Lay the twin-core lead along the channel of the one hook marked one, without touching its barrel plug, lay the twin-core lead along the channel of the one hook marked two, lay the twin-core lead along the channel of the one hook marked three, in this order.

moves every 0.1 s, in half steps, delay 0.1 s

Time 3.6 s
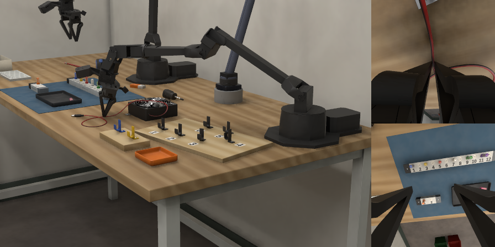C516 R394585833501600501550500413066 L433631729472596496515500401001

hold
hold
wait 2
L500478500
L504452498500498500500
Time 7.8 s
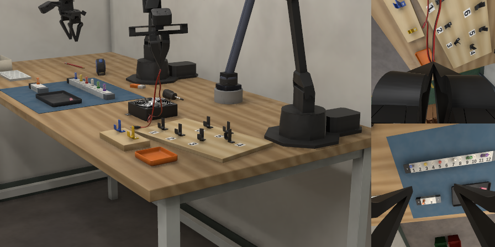C516 R394585833501600501550500413066 L484580647507597478598497517000

L537592437499478507500
L530578449499484507500
L522558461499488507500
L513532475
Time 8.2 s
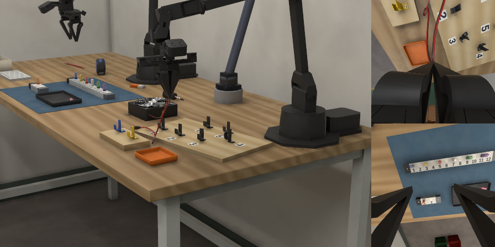C516 R394585833501600501550500413066 L490597637508598480596498529000

hold
hold
hold
hold
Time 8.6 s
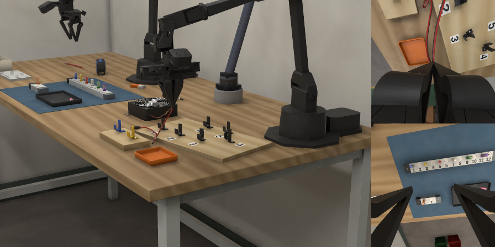C516 R394585833501600501550500413066 L491601635508598480595499531000

hold
hold
hold
hold
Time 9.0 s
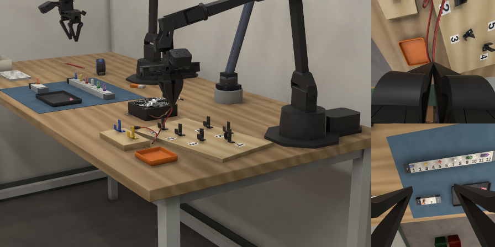C516 R394585833501600501550500413066 L491601635508598480595499531000

hold
hold
hold
hold
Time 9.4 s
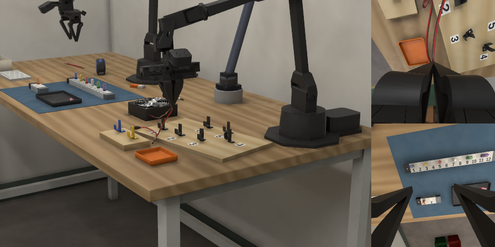C516 R394585833501600501550500413066 L491601635508598480595499531000

L497514485499492504500
L498540475499484504500
L513560475497480503500
L528564482499482502500
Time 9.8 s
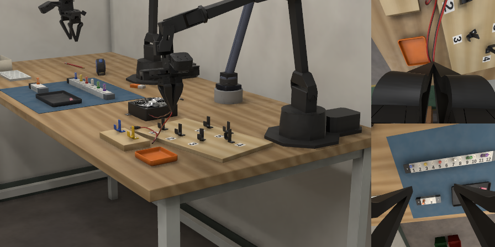C516 R394585833501600501550500413066 L491605633508598480594500535000

L532556493499488502500
L529546496499490502500
L531526503499492502500
L538508514499492502500
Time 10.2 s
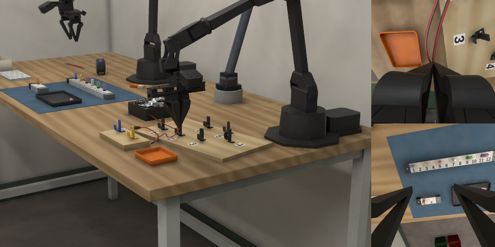C516 R394585833501600501550500413066 L496615632510598481591499542000

L553482524
L561458530498496506500
L546456526
L528468516
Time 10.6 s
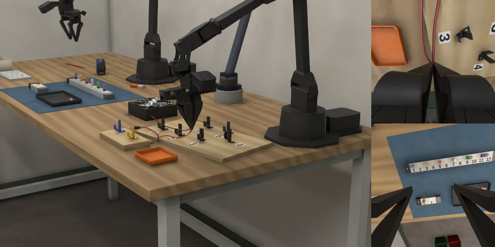C516 R394585833501600501550500413066 L505615636512598481589498545000

hold
hold
hold
hold
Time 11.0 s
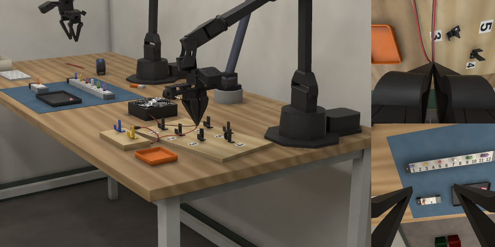C516 R394585833501600501550500413066 L507613637512598481589498545000

L515496510498488506500
L529510519498478506500
L533522523498474506500
L526524522499478504500
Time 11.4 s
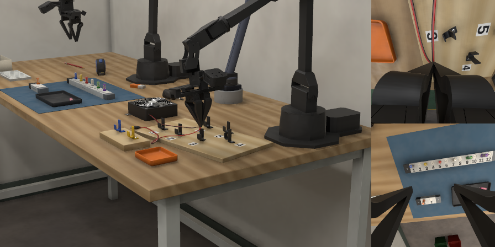C516 R394585833501600501550500413066 L510615639513597482585498552000

L520510517499484504500
L513492513499486504500
L506482508
hold
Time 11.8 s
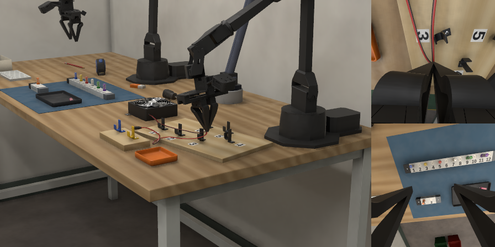C516 R394585833501600501550500413066 L514619641515597483580499561000

hold
hold
hold
hold
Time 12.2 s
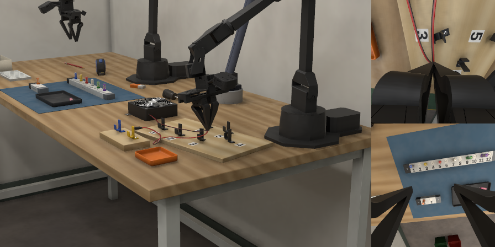C516 R394585833501600501550500413066 L515618641515597483579498561000

L507490514497488503500
L514492524494480501500
L517498530493476499500
L516506524493482499500
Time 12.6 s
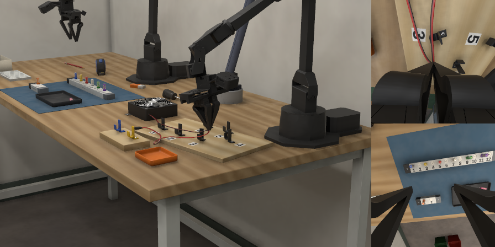C516 R394585833501600501550500413066 L516619644517597483574499567000

L511520515494486501500
L508532506496488502500
L502528501497492500500
L500518500
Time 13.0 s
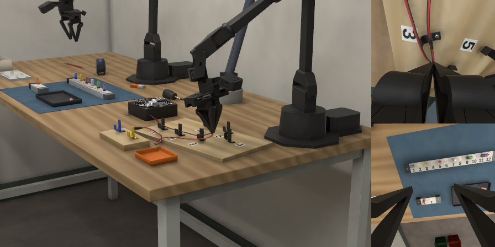C516 R394585833501600501550500413066 L518622646519596482567500574000

hold
hold
L498500499499500502520
hold
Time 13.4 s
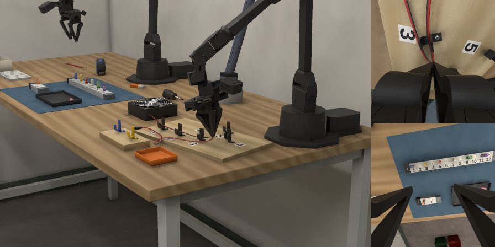C516 R394585833501600501550500413066 L518624646520596482567500575000

hold
hold
hold
hold
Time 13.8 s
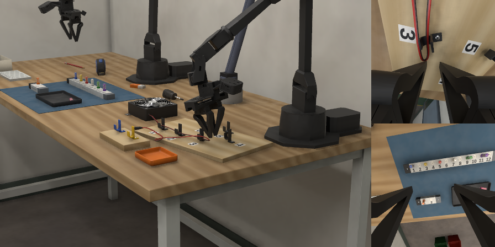C516 R394585833501600501550500413066 L518624646520596482566500575020

L498496499500502500504
L497478497
L495460496
L491456495
L490462494
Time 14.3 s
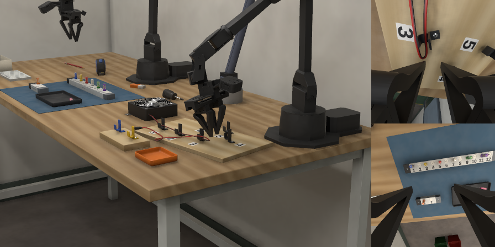C516 R394585833501600501550500413066 L519622646522596482567498574024

hold
hold
L490482497
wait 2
L488456498
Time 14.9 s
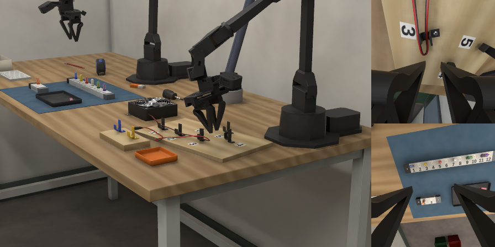C516 R394585833501600501550500413066 L519620646523596482567498574024

L487424497499498507511
L487386497
L490362494499498507523
L492358494
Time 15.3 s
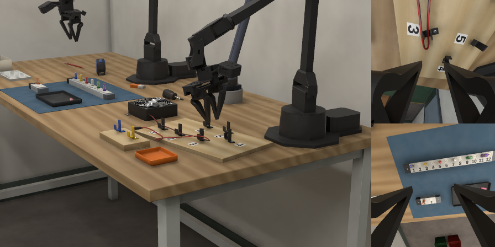C516 R394585833501600501550500413066 L518611646522596482567498574039

L494370495
L494406498
hold
L496468499498500506500
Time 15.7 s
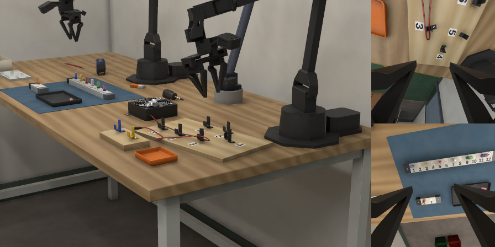C516 R394585833501600501550500413066 L518594645522596483567498575053

hold
hold
hold
hold
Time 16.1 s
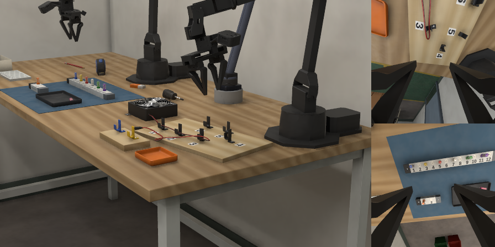C516 R394585833501600501550500413066 L518593645523596483566498575053

hold
hold
hold
hold
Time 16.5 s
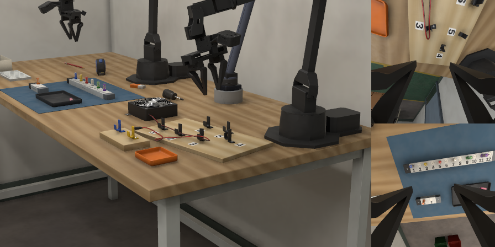C516 R394585833501600501550500413066 L518593645523596483566498575053

done
